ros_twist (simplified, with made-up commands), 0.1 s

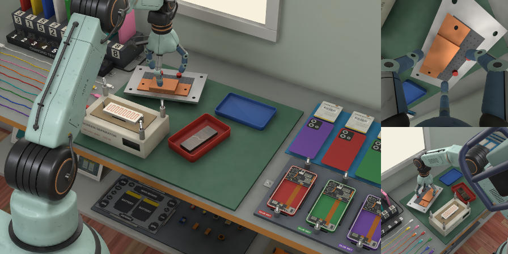R 573 90 92, 0 0 -100, 95 31 0, 86, tips 0 -51 147, 44 26 147, -44 26 147. Base. Camera -679 -787 1222, 63 40 -66, 52 -85 -2

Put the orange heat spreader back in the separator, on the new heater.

twist: {linear: {x: -0.001, y: 0.000, z: -0.005}, angular: {x: 0.00, y: 0.00, z: 0.00}}
gripper: {position: 0.087}
thumb: {thumb_x: 0.000, thumb_y: 0.000, thumb_z: 0.000}
index: {index_x: 0.000, index_y: 0.000, index_z: 0.000}
middle: {middle_x: 0.000, middle_y: 0.000, middle_z: 0.000}
cmd_vel: {linear: {x: 0.000, y: 0.000}, angular: {z: 0.00}}
